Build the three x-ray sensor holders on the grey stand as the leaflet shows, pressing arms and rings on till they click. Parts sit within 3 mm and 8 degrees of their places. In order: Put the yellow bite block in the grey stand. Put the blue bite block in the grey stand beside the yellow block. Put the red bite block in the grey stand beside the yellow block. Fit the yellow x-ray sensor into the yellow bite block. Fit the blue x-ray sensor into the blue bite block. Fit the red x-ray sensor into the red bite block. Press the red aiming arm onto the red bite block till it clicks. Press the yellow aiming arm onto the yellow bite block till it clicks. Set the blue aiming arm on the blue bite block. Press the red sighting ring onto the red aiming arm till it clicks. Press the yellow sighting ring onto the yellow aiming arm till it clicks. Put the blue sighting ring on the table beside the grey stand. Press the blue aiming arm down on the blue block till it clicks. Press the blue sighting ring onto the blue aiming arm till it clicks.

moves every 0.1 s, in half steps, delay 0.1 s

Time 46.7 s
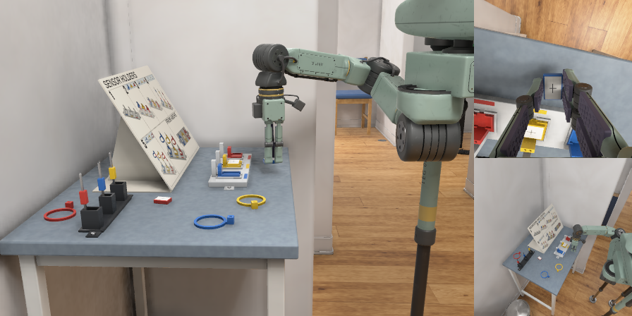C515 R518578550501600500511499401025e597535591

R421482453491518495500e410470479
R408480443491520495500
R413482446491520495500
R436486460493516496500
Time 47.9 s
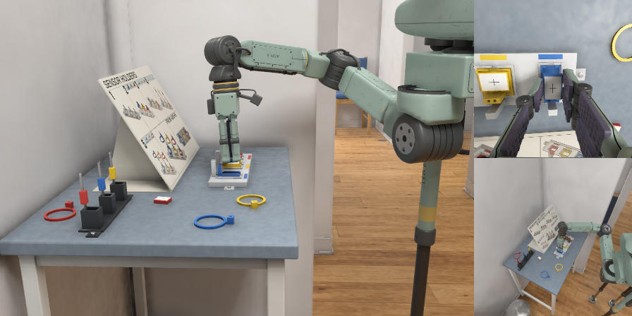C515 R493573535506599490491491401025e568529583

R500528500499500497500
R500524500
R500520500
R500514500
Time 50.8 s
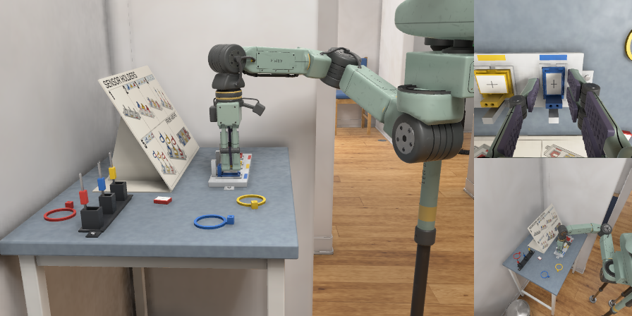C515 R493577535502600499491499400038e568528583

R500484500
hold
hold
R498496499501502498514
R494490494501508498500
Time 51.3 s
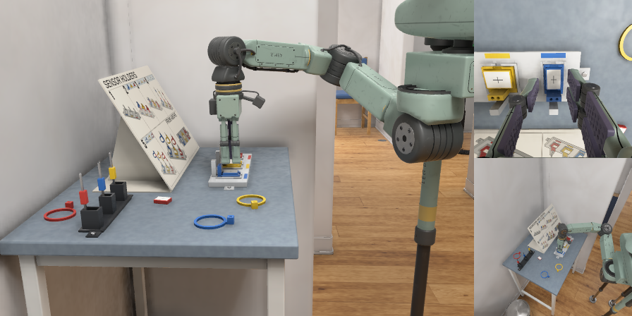C515 R493573535502600499491499400038e568526582

R483486485502520501500
R471488474502536501500
R458494461500556500500e453494474
R446502450500574500500e439502469
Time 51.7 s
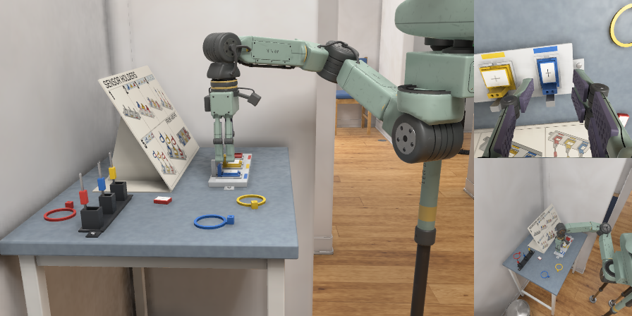C515 R490571532502600500476500403053e565523579

R439510443501584503500e433502460
R434512438501588503500e430508457
R434514438502590501500e432504450
R433514440502590501500e435498445
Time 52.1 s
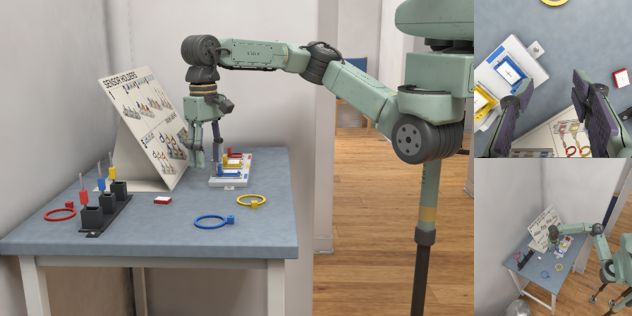C515 R477572520501600499426500433052e550524571

R432514439501590503500e433512444
R433514440501588503500e435514441
R443514448502578501500e448506443
R455510457502564501500
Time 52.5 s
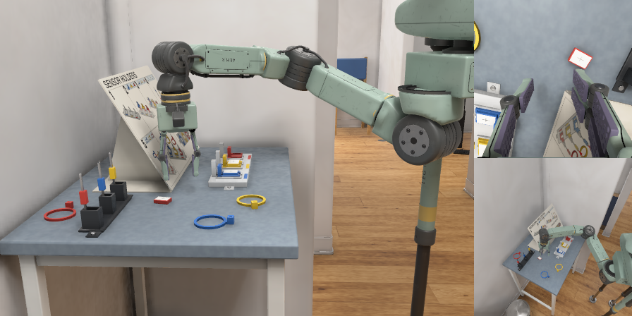C515 R462576505501600499400501499052e533525555

R468506472501544503500
R480504483501526503500
R491502492499512502500
R498500496500506500500
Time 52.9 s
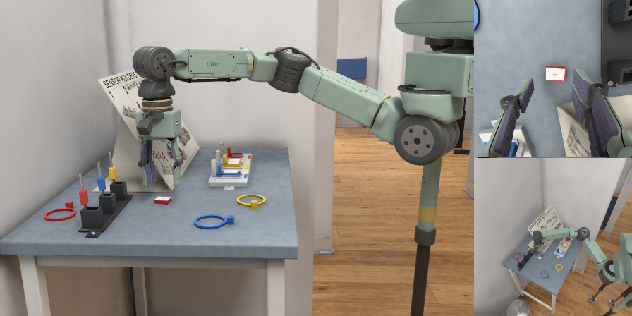C515 R456577500501600500404501527052e530525550

hold
R500500500
hold
hold
R499512502
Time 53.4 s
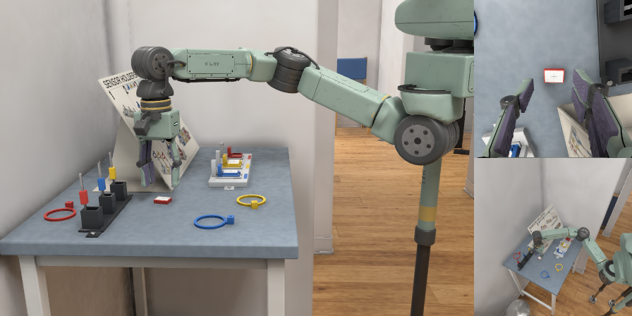C515 R455577500501600500404501529052e530525550

R497524501
R497534501
R499538502
R499532502499502502500
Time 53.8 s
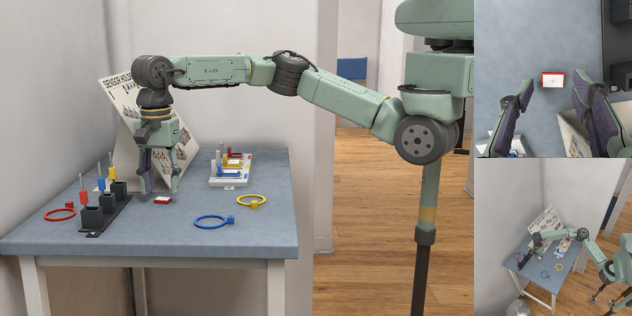C515 R455582500501600500404501529052e529527550

R500520500
R500508500500500500500
hold
hold
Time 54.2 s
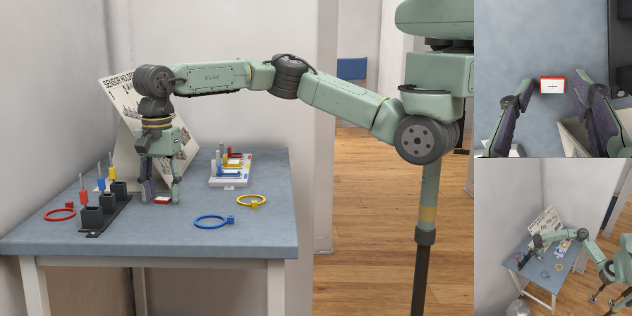C515 R455586500500600500405500530052e529529552

R500500500500500500475
hold
hold
hold
hold
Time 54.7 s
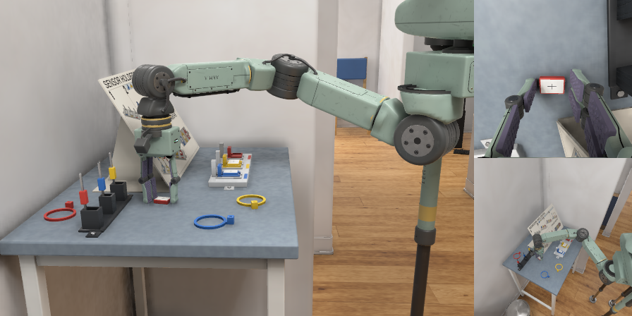C515 R455586500500600500404500530041e529529551

hold
hold
hold
R500498500
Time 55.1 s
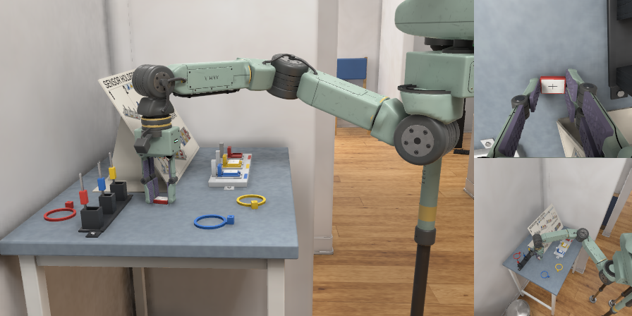C515 R455586500500600500404500530033e529529551

R500488500
R500478500
R502468501
R502466501
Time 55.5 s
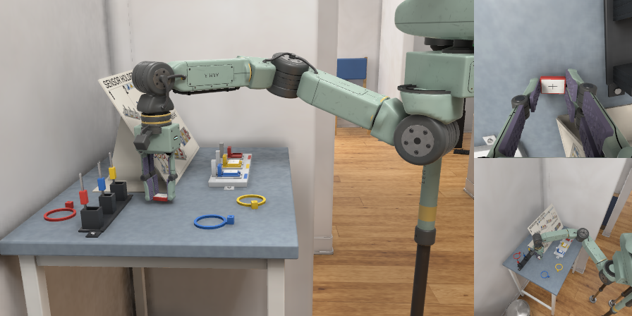C515 R455583500500600500405500530033e529527551

R500476500
hold
hold
hold
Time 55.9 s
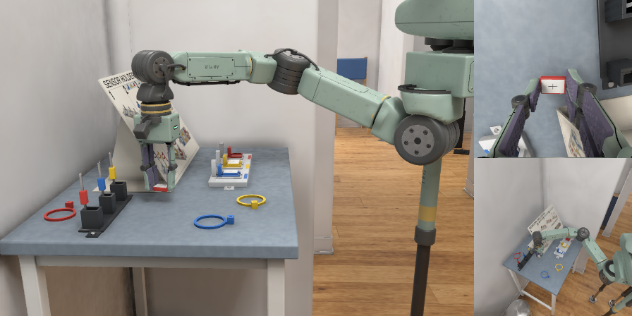C515 R455579500500600500404500530033e529526550

R500492500
R501482503
R506470513500492500500
R514464527499482502500
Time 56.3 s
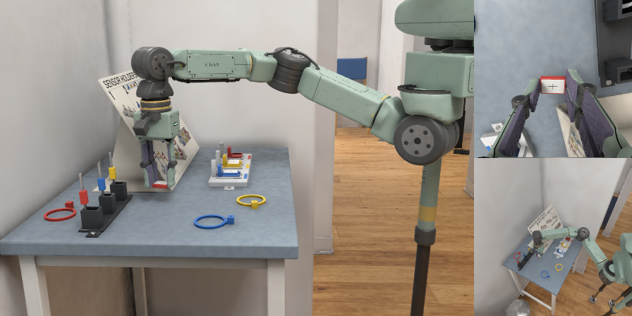C515 R455576500500600500404500529033e530525550

R524464549499468502500
R537468571497454501500
R547478590497442501500
R553488603495434501500
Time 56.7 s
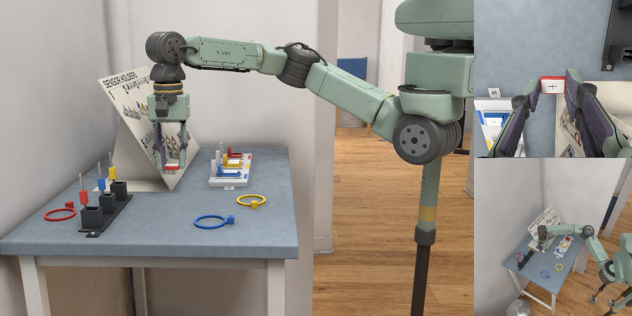C515 R461569512499600498400499502033e537523558

R556492610495430501500
R555494607496430500500
R555494607497428498500
R556492610497428498500
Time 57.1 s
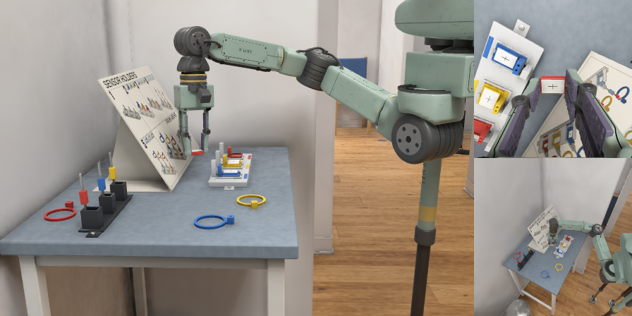C515 R473567535499600494412496452033e552527574

R555492607497430498500e561516538
R555494607495430497500e564496529
R555494607495430497500e557498525
R553494603497432498500e552498519
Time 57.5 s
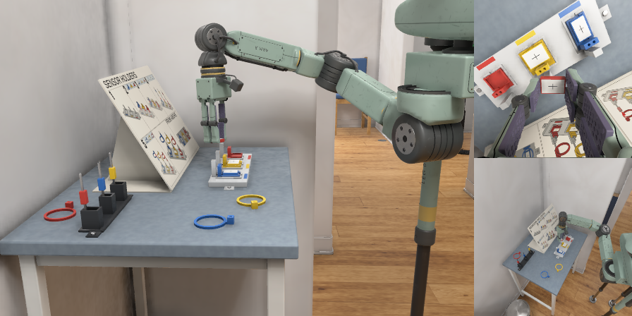C515 R485566559504600491448495415033e566530583

R545506592497440498500e546494513
R536518573498452496500e533502510
R527528553499464497500
R515532530501478498500
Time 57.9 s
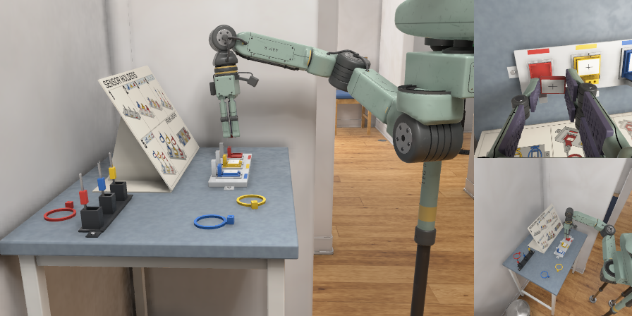C515 R495568577509599491486493401033e576531586

R506526510
R502518504
R502510501
R500506500
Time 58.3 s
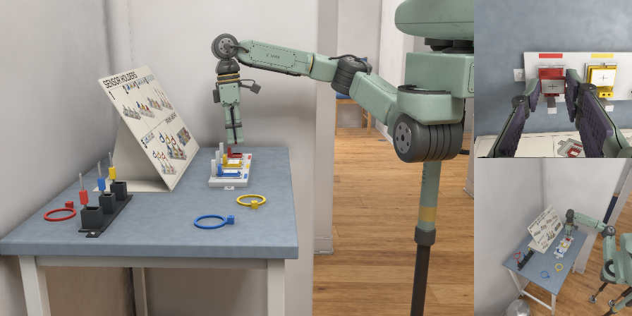C515 R496573580510599492492493401033e578534588

hold
hold
hold
R500510500
R500522500
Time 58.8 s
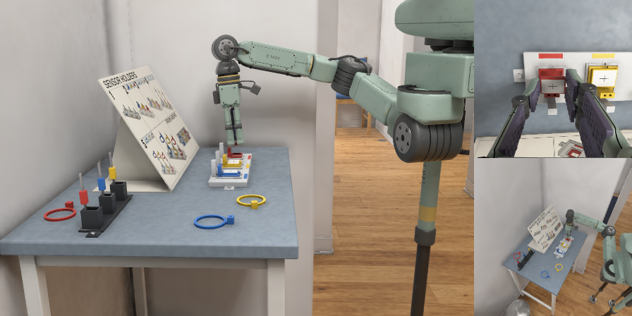C515 R496574579510599492492493401033e578535588

R500528500
R500526500500498500500
R500520500
R500514500
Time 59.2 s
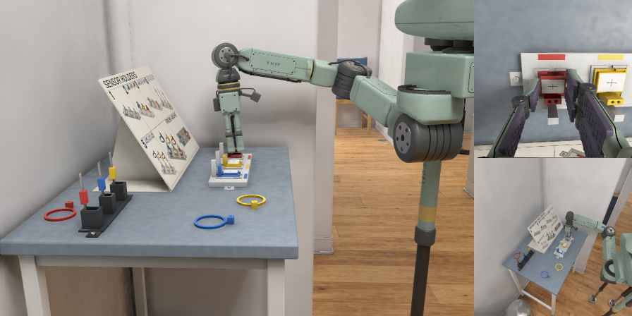C515 R496579580510599492492493401033e578537589

R500508500
R500504500
R500502500
hold
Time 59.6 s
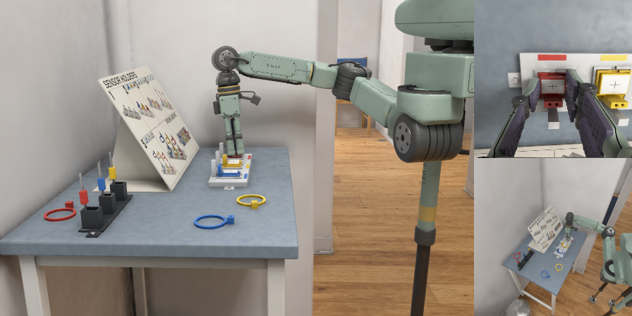C515 R496580580510599492492493401033e578538589

R498500503
hold
R497500501503500502500
R500500500506500506500
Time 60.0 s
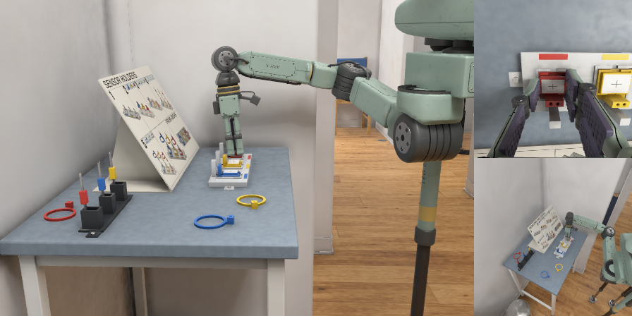C515 R496581580510599493492494400033e578538589

R501502498509502512500
R501504498511502516500
R502504497
hold
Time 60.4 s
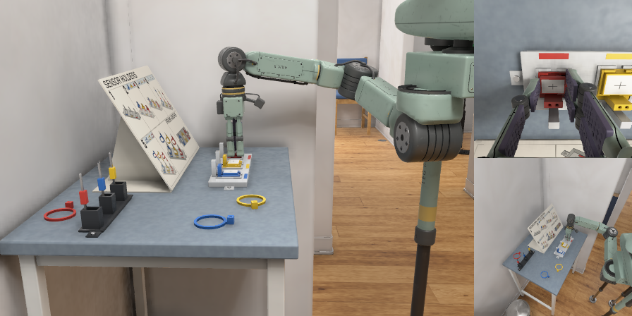C515 R496581580501600500492500400033e583538590

R501502498500500500500
hold
hold
hold
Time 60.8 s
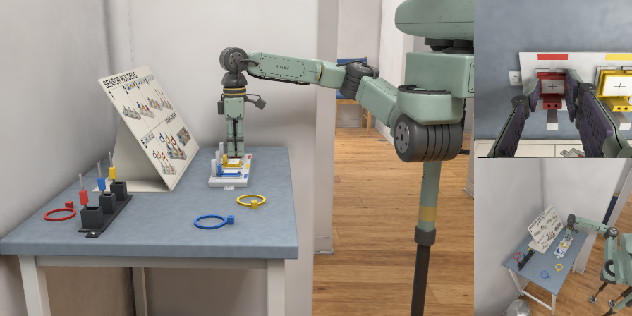C515 R496581579501600500492500400033e584538590

R500500500500500500513
hold
hold
hold
hold
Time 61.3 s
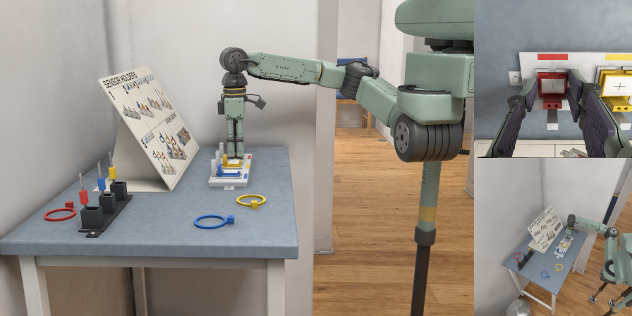C515 R496581579500600500492500400044e584538590

hold
R500494500
R500482500
R500468500
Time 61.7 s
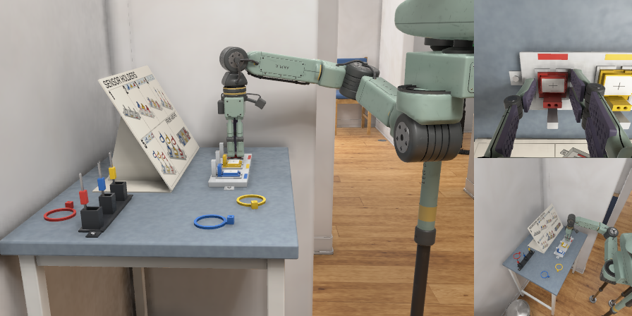C515 R496580579501600500492500400046e584538590

R500460500
R500468500
R500484500
hold
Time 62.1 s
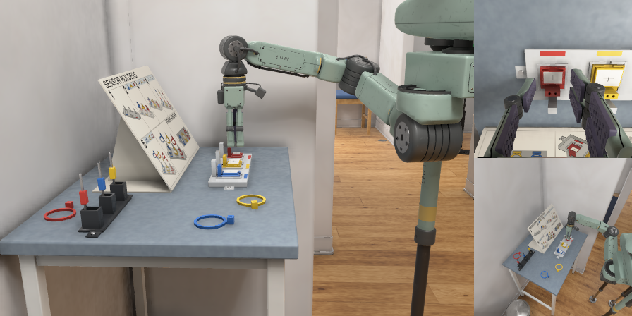C515 R496573579500600500492500400046e583534589

hold
R499488502
R499472502
R500448500
R501436498
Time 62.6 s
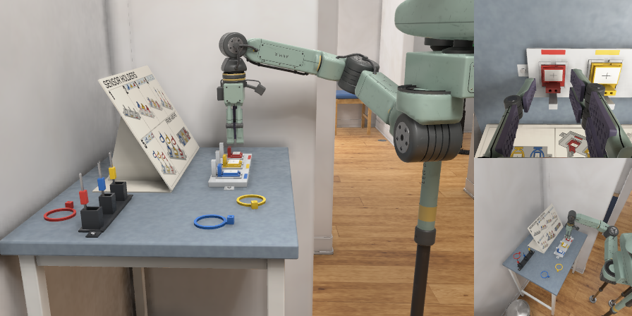C515 R496571580500600500492500400046e583533589

R500444500
R500464500
R500482500
R500492500
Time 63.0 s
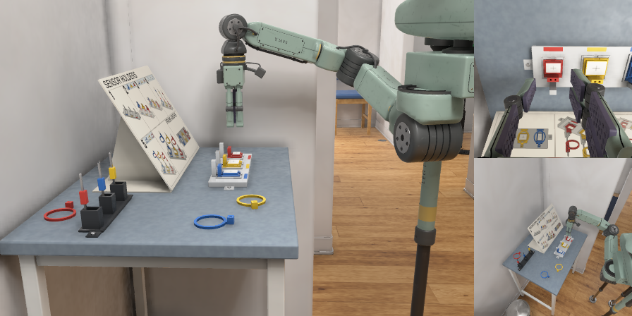C515 R496559579500600500492500400046e581527587

hold
hold
hold
B502502500
B506507500
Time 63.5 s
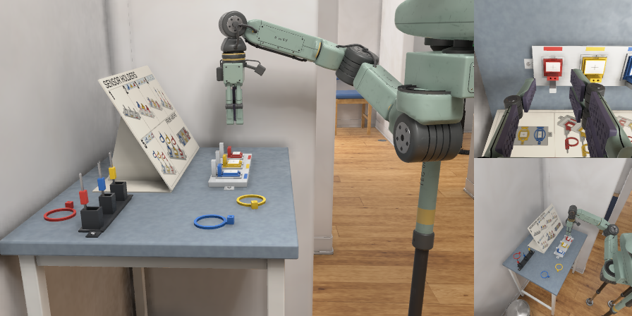C515 R496558579501600500492500400046e581527586

B513514500
B521522500
B527529500
B531533500
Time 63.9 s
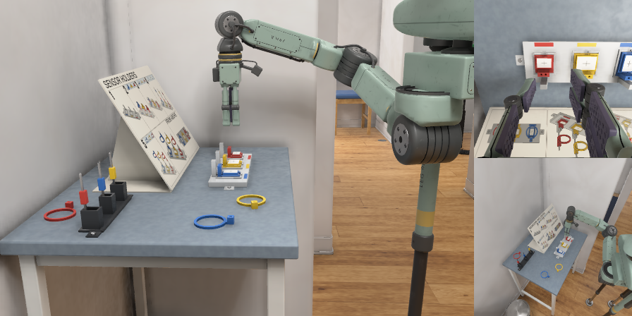C515 R493558573500600500492500400046e577527580

B535537500
B537539500
B537539500
B536539500
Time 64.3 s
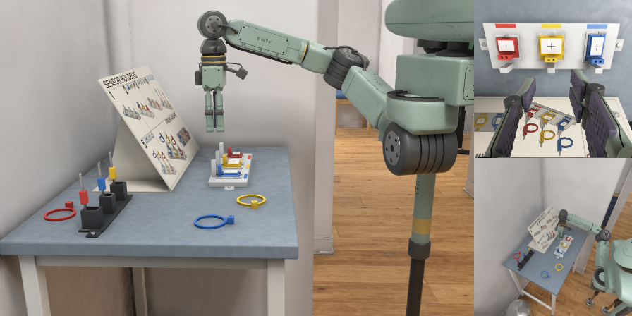C515 R482558554501600500492500400046e567527562

B533536500
B529531500
B524525499
B518519499
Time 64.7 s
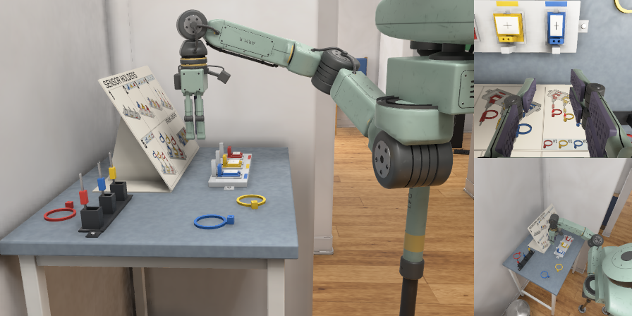C515 R472558536501600500492500400046e557527543

B512512500
hold
hold
hold
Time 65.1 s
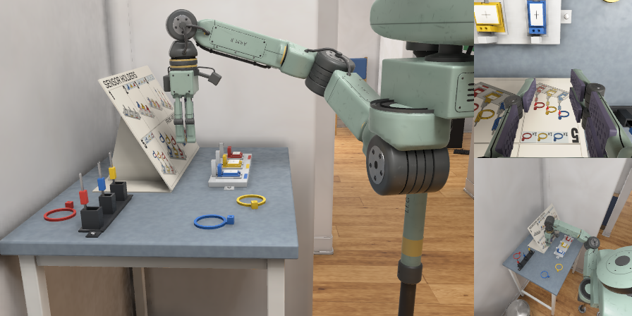C515 R468558529501600500492500400046e553527536

hold
hold
hold
R498500499500500500486
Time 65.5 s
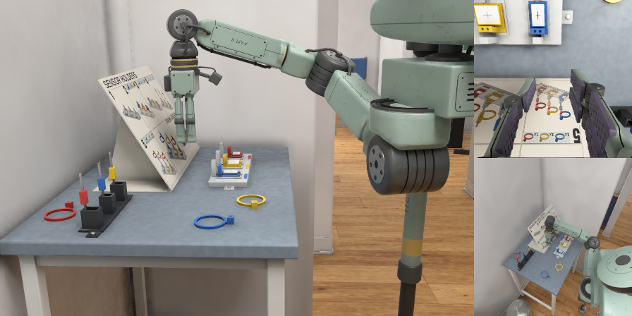C515 R468558529501600500492500400046e553527536

R494502490
R490504478
R479508457
R468510437
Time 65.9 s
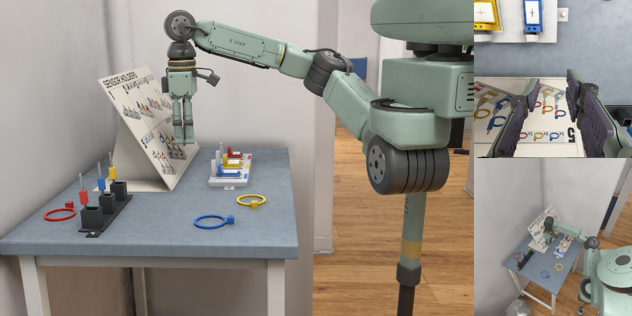C515 R467559526501600500492500400033e552527536

R455514415499498497500
R449516402
R445518393
R447518394500498500500
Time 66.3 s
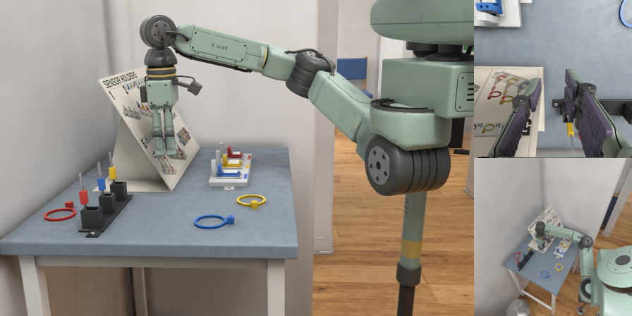C515 R455563504502600500493500400032e537526531

R446518396
R445518393498498499500
R447518394
R447518397
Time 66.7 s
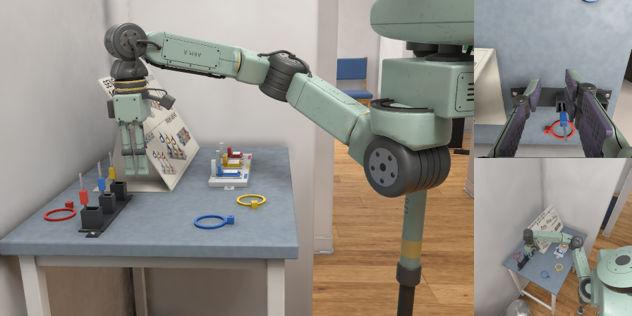C515 R444566482503600500494500400032e520527521

R453516410
R461514428500500500500
R475508452
R486504473
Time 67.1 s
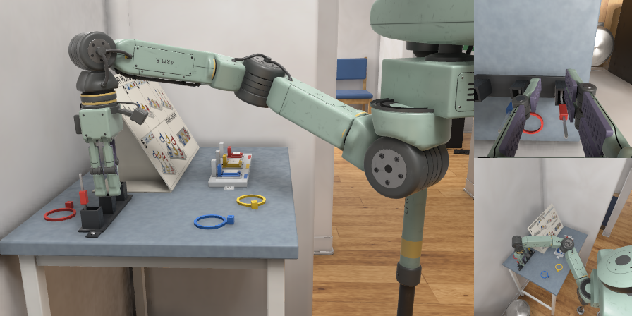C515 R436569467504600500494500400032e510528512

R494502487
R497500494
hold
R500500500
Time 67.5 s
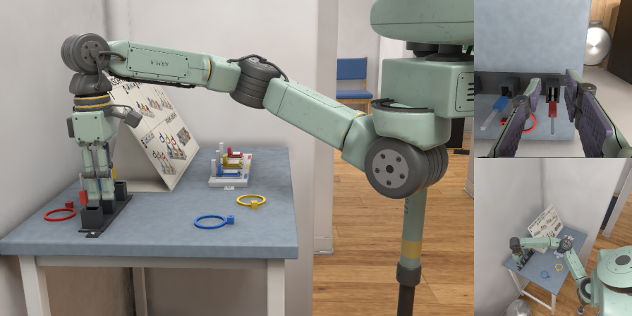C515 R434570464503600500494500400032e508528510

hold
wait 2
R487504502
R474510501499500497500
R464514502
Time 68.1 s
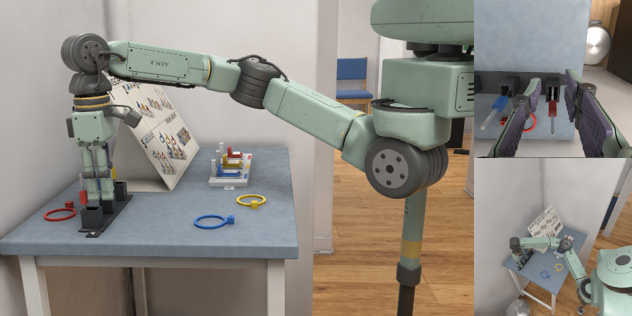C515 R433570464503600500494500400032e507528509

R460516502
R466514503
R474510501
R486504501
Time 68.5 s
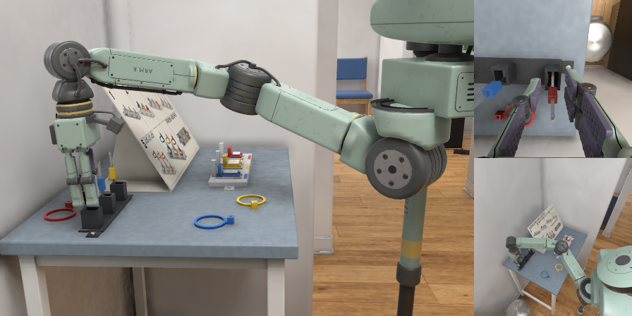C515 R426573464505600499494499400032e502530504

hold
hold
R500500500500500500468
hold
hold
